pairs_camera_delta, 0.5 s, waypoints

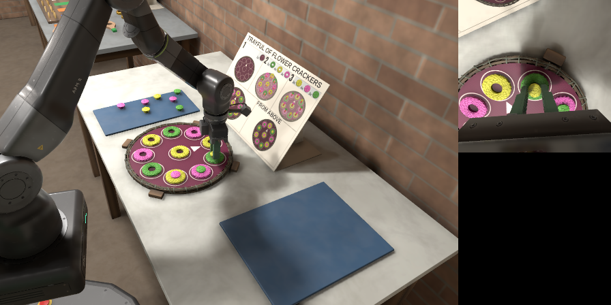R -43 -3 1105, -5 77 63, 25 62 -74, 24. Base. Camera 739, 4 -77 -63

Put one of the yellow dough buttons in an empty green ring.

position x=+0 y=+3 z=+2 rotation rx=+0.0 ry=+0.0 rz=-0.1 grip=+14 | base forward=+0 left=+0 turn_left=+0.0
